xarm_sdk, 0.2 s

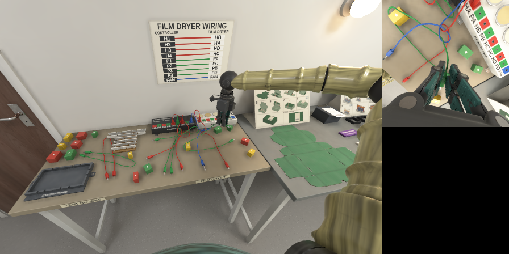R 706 -382 141, 1 0 -100, 52 -85 1, 13. Base. Head -17 38. Camera 133 -26 611, 75 -23 -62, -29 -96 0
arm.set_servo_cartesian([706.3, -381.6, 140.8, 179.6, -0.2, 31.5])
arm.set_gripper_position(96)
base.move(0.0, 0.0, 0.0)
head.move(-16.9, 37.9)

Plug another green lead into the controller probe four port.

arm.set_servo_cartesian([689.6, -376.1, 186.3, 180.2, -6.2, 20.5])
arm.set_gripper_position(0)
